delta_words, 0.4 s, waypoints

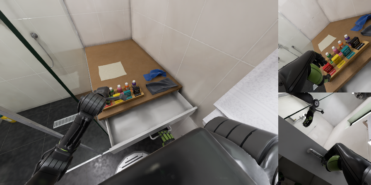R 143 679 193, -42 27 87, -12 -96 24, 0, tips 15 44 123, 17 53 125, 5 49 123, -12 51 121, -28 59 109. L -175 439 316, -5 98 20, 23 20 -95, 36, tips 15 -21 124, 21 -72 125, 4 -72 125, -12 -73 122, -27 -75 109. Base. Head -25 50. Camera 1409, 0 77 64, 100 0 0

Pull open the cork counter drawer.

R right 5 up 1 near 9 cw 1t505530483i503484492m500496498r501497498l500498499 L right 0 open 1t500500500i500499500m500500500r500499500l500500500 B500500500 E499500
